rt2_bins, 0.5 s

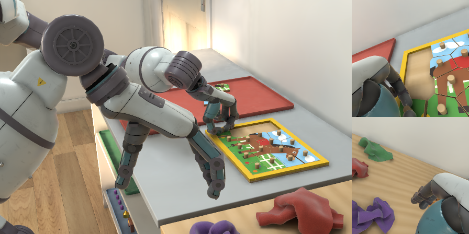R 681 -397 264, 0 0 -100, 100 0 0, 119, tips 21 -14 152, 30 130 154, 6 130 155. L 743 289 14, 4 -4 -100, -68 -73 0, 0, tips 25 -43 133, 27 -70 135, 9 -56 78. Base. Camera 787 -1025 654, -13 90 -41, 99 12 -4

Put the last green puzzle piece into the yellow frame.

0 128 128 128 128 128 128 0 128 128 128 128 128 128 128 128 128 128 127 126 140 131 129 255 127 127 127 127 129 127 128 128 128 128 128 128
